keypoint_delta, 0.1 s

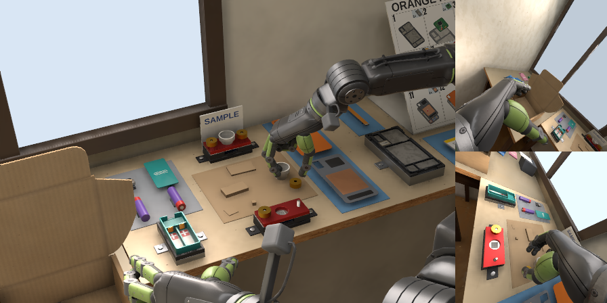R 87 836 1179, 1 100 -1, -97 1 23, 33, tips 14 23 125, 23 70 125, 6 71 125, -10 40 66, -22 39 59. L -80 611 666, -12 38 92, 99 10 9, 96, tips 15 12 123, 21 -106 124, 4 -106 125, -13 -107 122, -28 -104 102. Base. Camera 900, -2 56 83, 100 4 0

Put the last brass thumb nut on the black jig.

R506508512501499506499499489t500499500i500500501m500500500r500500501l501500500 L500500500 B500500500
